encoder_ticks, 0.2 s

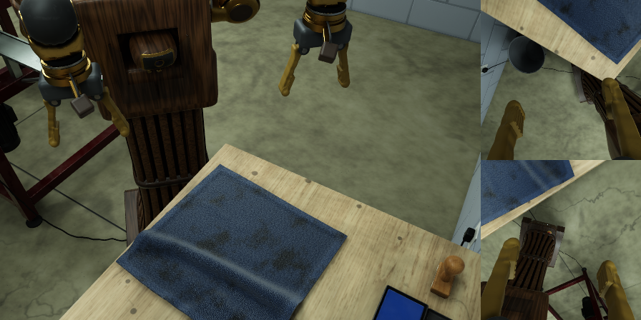R joints 153 -6 14 77 -2 -74 16, 499 -121 1114, 0 0 -100, 0 -100 0, 100. L joints 159 4 -3 82 -3 -76 -4, 483 286 1139, 0 0 -100, 0 -100 0, 100. Torso joints 339. Camera 1077 12 1596, -68 15 -72, 22 97 0
3787,1983,2211,2925,2026,1201,2227,100,3854,2098,2012,2980,2015,1186,2004,100,339

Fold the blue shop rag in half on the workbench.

3788,1983,2210,2928,2026,1203,2227,89,3853,2097,2013,2980,2015,1186,2005,89,339
